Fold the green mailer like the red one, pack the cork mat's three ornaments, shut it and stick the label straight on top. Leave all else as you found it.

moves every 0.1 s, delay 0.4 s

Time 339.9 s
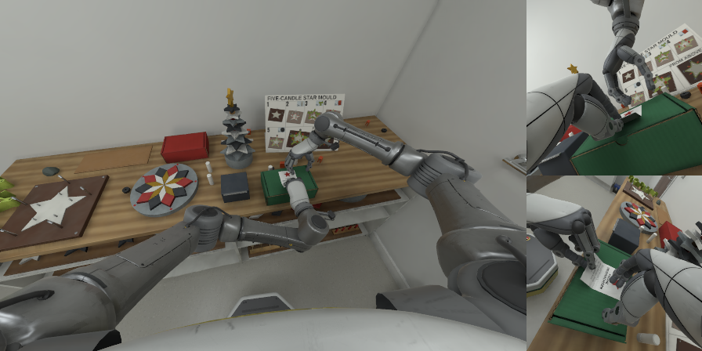C550 R535641380511599490401511496049t513518634i525583635m507584635r488584632e606580319 L527644363489570570525570433000t517459633i519448634m507452568r489453561e453611302 E494550

R504519499m499504502
R505519499499500498500m499506502r500503501
Rm499507503
Ri500502501m498508504r500504501
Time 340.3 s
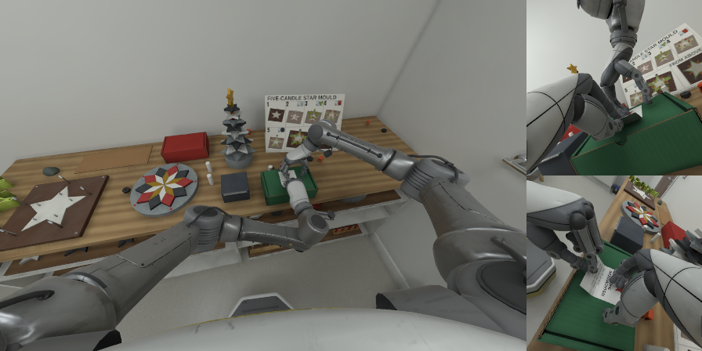C550 R532646379510599491401509495047t513518634i525583635m507580633r489582631e604583319 L527644364489570570525570433000t517460633i519448634m507452568r489453561e453611302 E494550

Rm498509504r499505502
Rm498510504 Lt502492498i501510496
Ri500502502m498511505r499506502 Lt500497499i500503499
Rm499511505 L500497499t500501500i500499500
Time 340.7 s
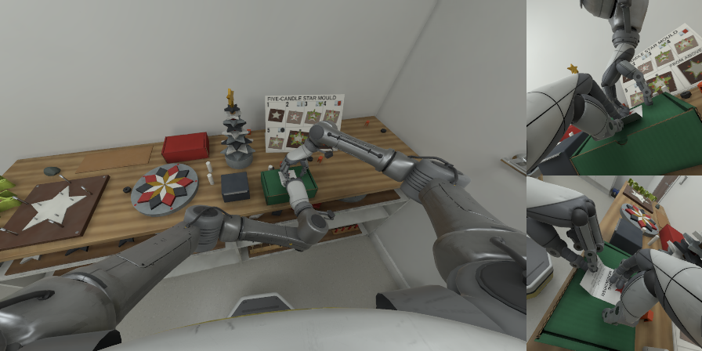C550 R532647380507599492400507495047t513518634i525583634m507579633r489582630e604584320 L527644365489570570525570434000t517460633i519448634m507452568r489453561e454611303 E494550

Rm499512505r499506502
Ri499502501m499512505r499506501 L500496499i500498500
Rm499513505 L500497496t500500499
Rm500513505 L501497493t500502499i500496500
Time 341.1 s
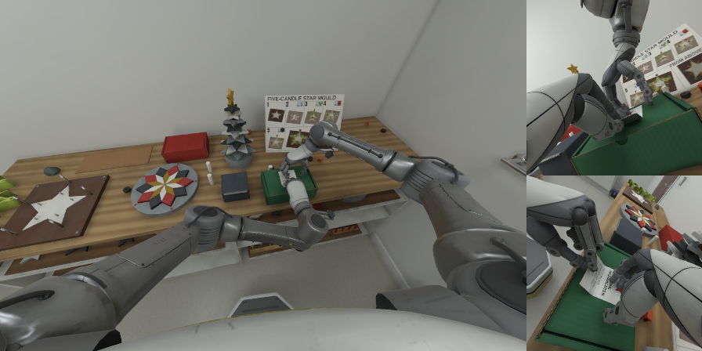C550 R532647381507599492400506495048t513518634i525583635m506581633r489583631e604584320 L527644365489570570525570434000t517461634i518448635m507452568r489453561e453611303 E494550

Rm500514505r499506501 L501497491t499504499i499492500m500501504r500501503
Ri499502500 L502496489t499504500i498490501m500503505r500502506
Rm500515505 L503496488t499504500m500501507r500503507
Ri498502500m499516506 L503496487i499495501m500500504r500502506
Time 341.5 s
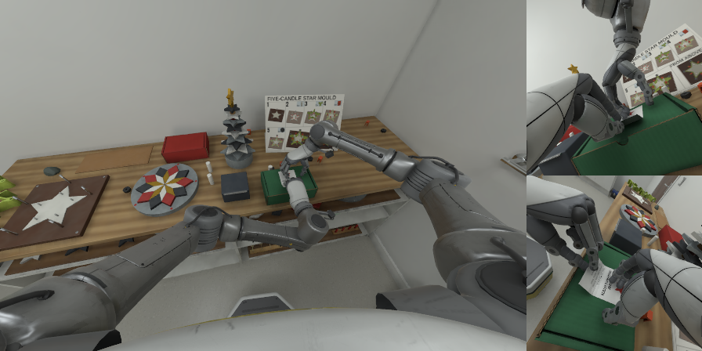C550 R532646381506599492400506495048t513518634i525583636m506581634r489584631e604584320 L527644364489570570525570433000t516464634i519446634m507452568r489453561e453611303 E494550

L501497491t500501500m500500503r500501504
Rm500516506 Lt500498500m499500502r500500503
Lt501497500m499500502
Lt501497500m500500502
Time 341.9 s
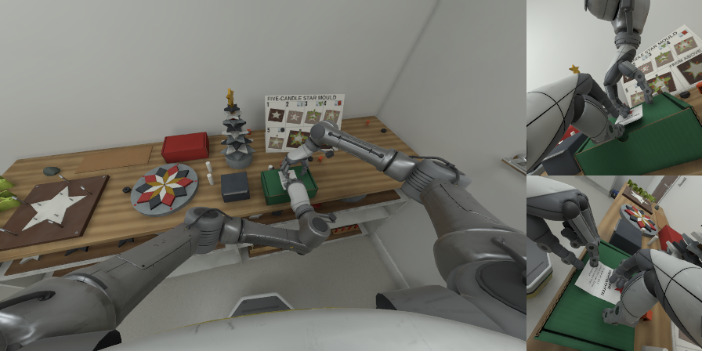C550 R532646381506599492400506495049t513518634i525584636m506581634r489584631e604584320 L528643361489570570525571434007t515468634i517436635m507454574r489456567e454612302 E494550

L500500501m500500502
Lt500498500m500500503
Rm501517505
Rr500504501 L500501502m500499502
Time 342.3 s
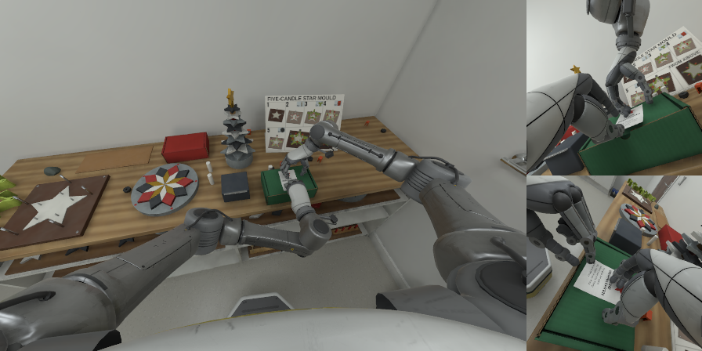C550 R532646381507600493400506495049t513518634i524584636m506581634r488585631e604584320 L528643360489570570525570433007t516467634i517434636m507454577r489457571e454612302 E494550

hold
hold
hold
L499494489499500500500
Ri499500500 L496486477497500499500
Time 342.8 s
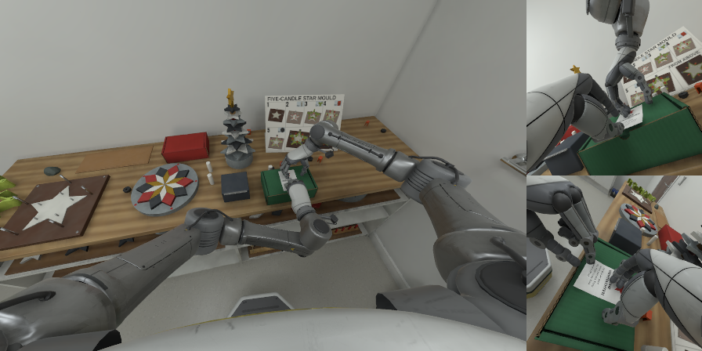C550 R532646381507600493400506495049t513518634i525584636m506582634r489585631e604584320 L528643360489570570525570433004t516464634i517434636m507453580r489457571e454612302 E494550

L483479476493501498500
R502517497i500499500m500517505r499503501 L469475483490501497500e464508497
R501506496i500499500 L460474487488502497500e460517486
R500494494 L457475489487503498500e461522477
R500486485m501517505r500501500 L454478493488505499500e457514483
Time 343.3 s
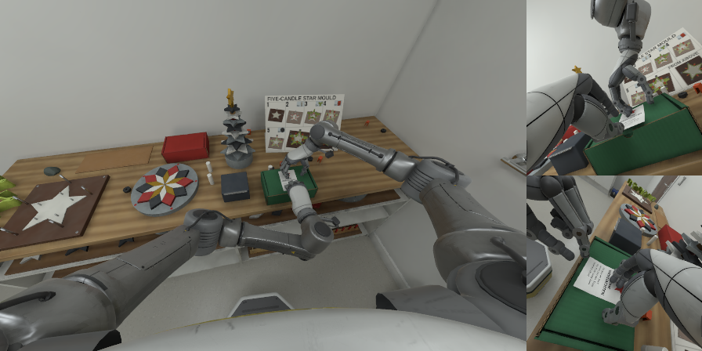C550 R532646381507600493400506495049t513518634i525585635m507582634r489585631e604584320 L528641355490572569525569432005t516464634i517434636m507453581r489457571e452613302 E494550

R502482475r501498499 L452482495489507500500e450501493
R505486468m500493498r501497499 L450488499490510502500e442491498
R505496468m500487497 L450493503491512503500e437485498
R503509480m500487496 L450497506491513503500e434480496
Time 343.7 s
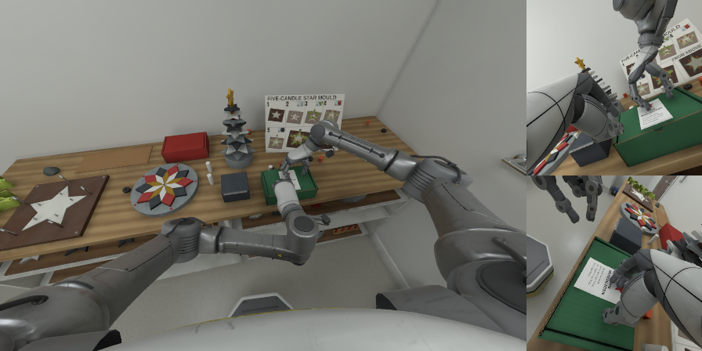C550 R533645379509599491400508496052t513518634i524584635m506587637r488588632e605583319 L513631347495583555525555420005t516464634i517434636m507453581r489457571e436619295 E494550

R501518493r500499500 L451499508491514503500e433475493
R499519499 L451500509491514503500e434470490
R499513499 L451499509491514502500e436465487
R500496500 L452498507491514502500e439460485
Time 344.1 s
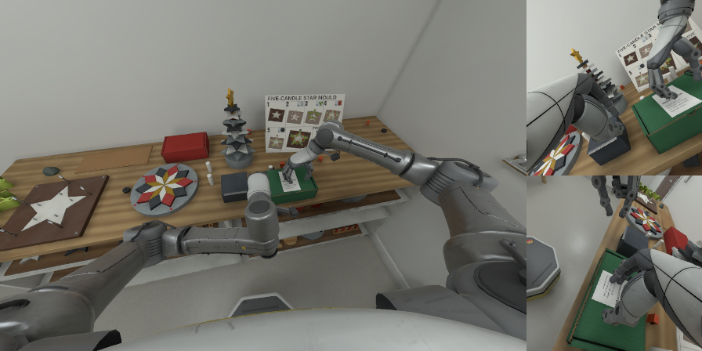C550 R534641368511599491401511495054t513518634i524584635m507591637r489585631e613580314 L493626347501591542512541410005t516464634i517434636m507453581r489457571e412617293 E494550

R501484504m499502502 L452498507491514502500e444456483
R497484519 L452499509491514503500e449452483
R493493532 L455499508492513502500e458453484
R492503533m500499500 L471499505495508501500
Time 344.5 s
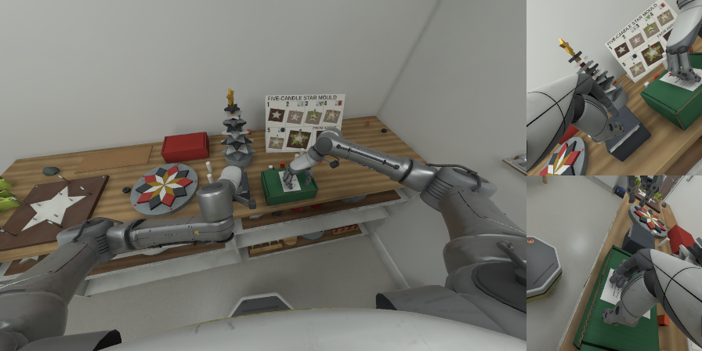C550 R534646366511599490401510495050t513517634i524584635m507583634r489584631e613583312 L475626349504595530493530405005t516464634i517434636m507453581r489457571e385605289 E494550

R494509525
R498512512 L499500499
R501512502
R502508498
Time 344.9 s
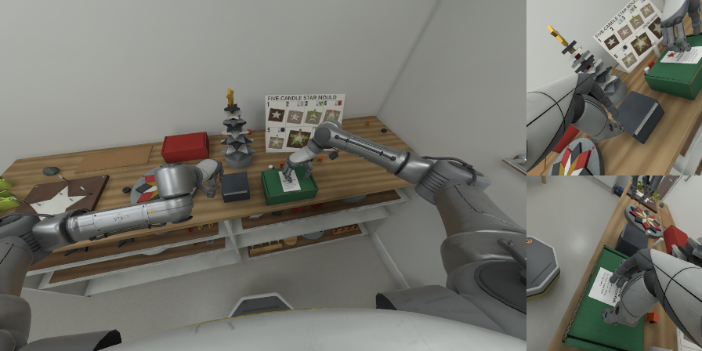C550 R534642374511599490401510495050t513518634i524584635m506584636r489584631e609581317 L453625353505599515470515406005t516464634i517434636m507453581r489457571e363585282 E494550

Rm500501501 L501500499
hold
Rm500502502
hold
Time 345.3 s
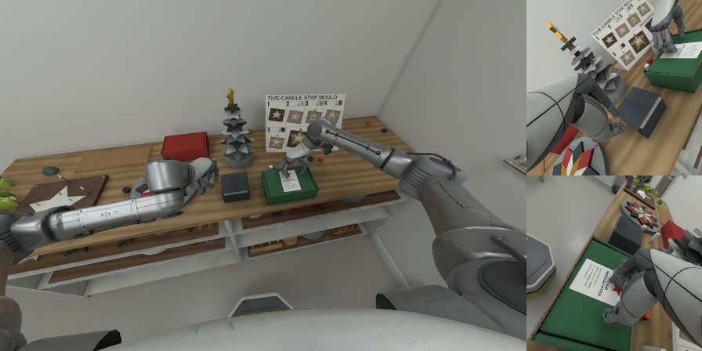C550 R532646380511599490401510495049t513518634i524584635m507583634r489584631e603583320 L450625353505599513468514406005t516464634i517434636m507453581r489457571e361582281 E494550

Rr499501500
Rm499503503 L501499499
L502499499
Rm499504503r500501500
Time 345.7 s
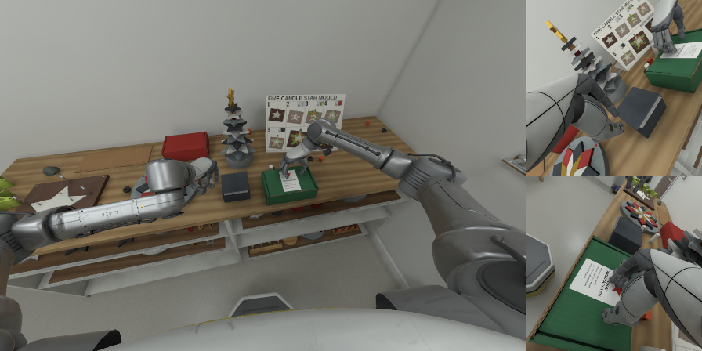C550 R532646381510599491401509495049t513518634i524584635m507582634r489583631e603583321 L451625354505599513468514406005t516464634i517434636m507453581r489457571e361582281 E494550

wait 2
R497490502500500499500m499505503
R491476507501500500500t500501500i500499500m500502502r500499500
R479473514502500502500m500499499 L500499499
R469480518503500503500i500499500m501496498
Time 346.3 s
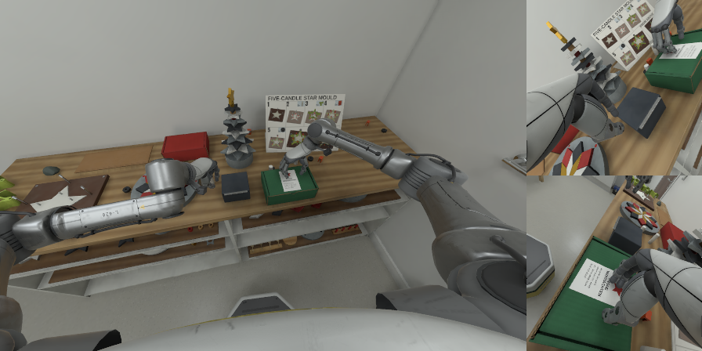C550 R532646381510599491401509495049t513518634i524584635m506582634r488585631e603583321 L451625354505599513468514406005t516464634i517434636m507453581r489457571e362582282 E494550

R464486520504500504500t500504500i500498500r500499500
R463489522504500504500t500501500
R464490522504499504500t500503500i500498500r500499500
R467491520504499504500t500499500i501500500r500499500
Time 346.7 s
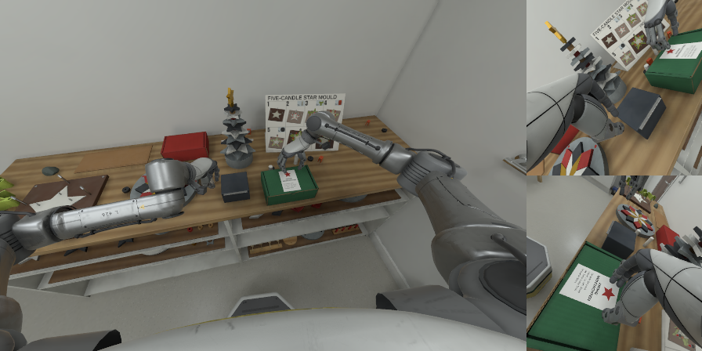C550 R527639384508599492400508495050t513518634i524583635m506585636r488584631e600580323 L451625353505599513468514406005t516464634i517434636m507453581r489457571e361582281 E494550

R480494512503500503500 L501499499500501500500
R493497504t500499500
L501499498
hold
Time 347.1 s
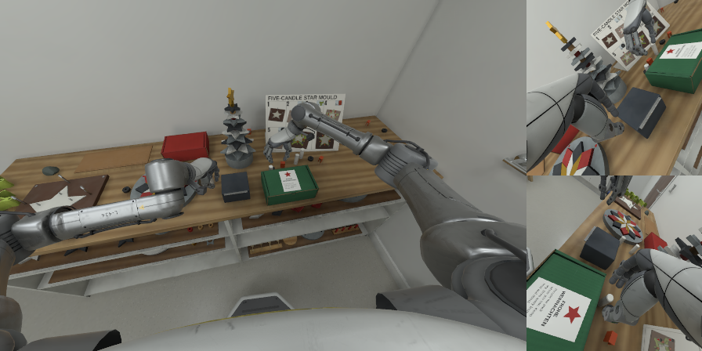C550 R512634394503600497400503494045t514520634i524581635m507582635r488583631e587580330 L451625353505599513468514406005t516464634i517434636m507453581r489457571e361582281 E494550

hold
hold
hold
R502500498
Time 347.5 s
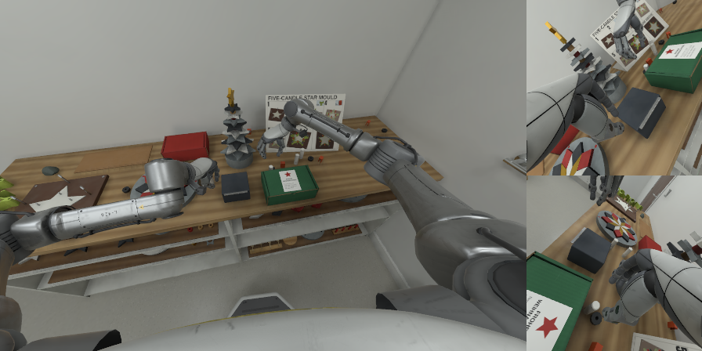C550 R506632398500600499400500494046t514520634i525582636m507582635r488583631e583579332 L451625353505599513467514407005t516464634i517434636m507453581r489457571e361582281 E494550

hold
R501499499
hold
hold
R499519499t500502500i500498500m500497500r500498500
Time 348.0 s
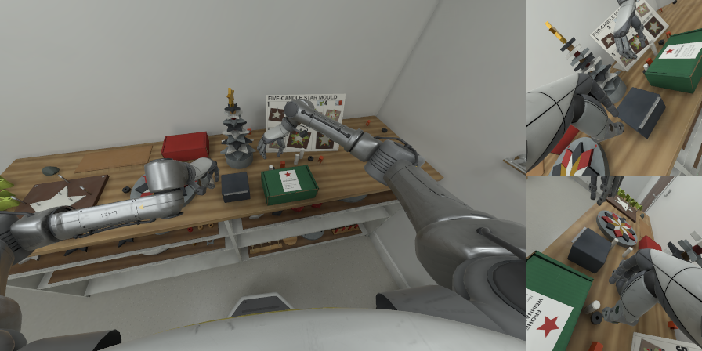C550 R507633398500600500400500495046t514520634i525582636m507582635r488583631e583579332 L451625353505599513467514407005t516464634i517434636m507453581r489457571e361582281 E494550

R499538500t500504500i499497500m500499500e486513498
R499543500t500501500i500498500r500499500
R499535501501500500500t500502500i500498500m499500500r500499500
R500532499t500499500i500501500m500499500
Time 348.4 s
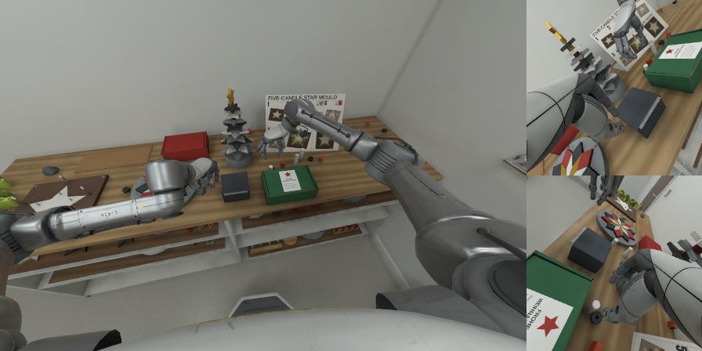C550 R507633398500600500400500494046t514520634i525582636m507582635r488583631e583579332 L451625353505599513467514407005t516464634i517434636m507453581r489457571e361582281 E494550

R501526498i500501500
R501515498i500501500
hold
hold
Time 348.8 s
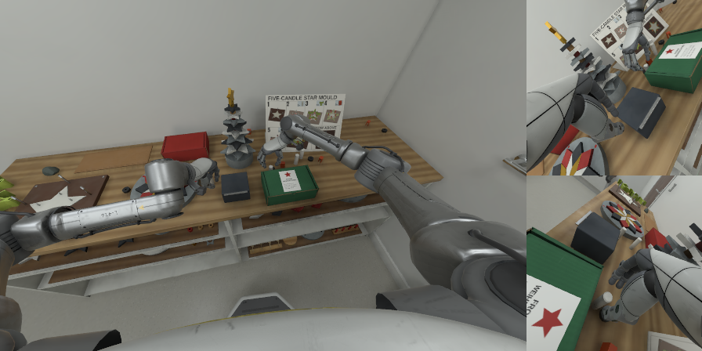C550 R506651398500600499400500494041t514522634i525579635m506581635r489581631e578586330 L451626353505599513467514407005t516464634i517434636m507453581r489457571e361582280 E494550

Rt500501500i500498500m500499500r500499500
Rt501505500i500495500m500496500r500495500
Ri500495500
Ri500495500m500496500r500495500
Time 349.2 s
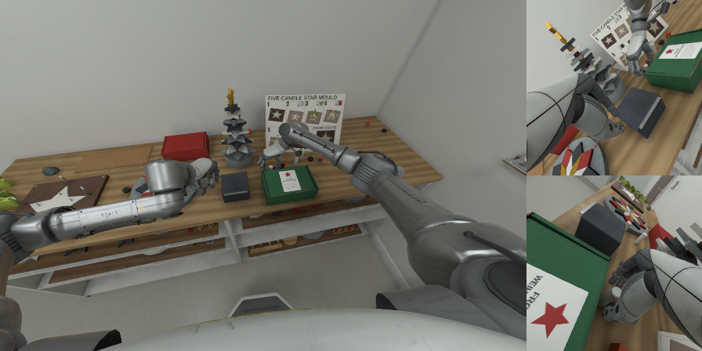C550 R506657398500600500400500494042t514521634i525580636m507580635r489580631e575589330 L451625353505599513467514407005t516464634i517434636m507453581r489457571e361582281 E494550

Rt501504500i500495500m500496500r500495500
Ri500495500m500496500r500495500
Rt501503500i500494500m500496500r500495500
Rt501504500i500494500m500496500r500495500
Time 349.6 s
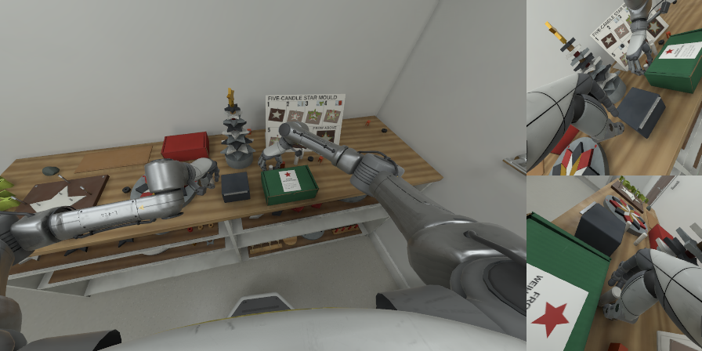C550 R506657398500600500400500494034t514525634i525575636m507576635r489576631e575589330 L451625353505599513467514407005t516464634i517434636m507453581r489457571e361582281 E494550

Ri500494500m500496501r500495500
Rt501504501i500494500m500496501r500495500
Rt501504500i500494500m500495500r500495500
Rt500499500i500499500m500494500r500495500
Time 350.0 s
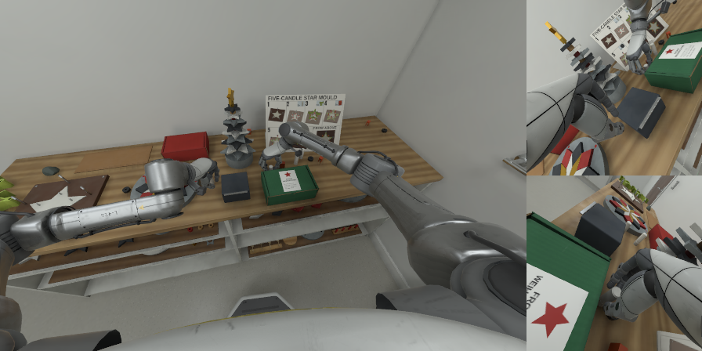C550 R506657398500600500400500494025t515529634i525568636m507571635r489570631e575589330 L451625353505599513467514407005t516464634i517434636m507453581r489457571e361582281 E494550

Rm500494499r500495500
Rm500494500r500495500
Rt500501500m500494500r500495500
Rt501507499i499496499m500500499r500497500
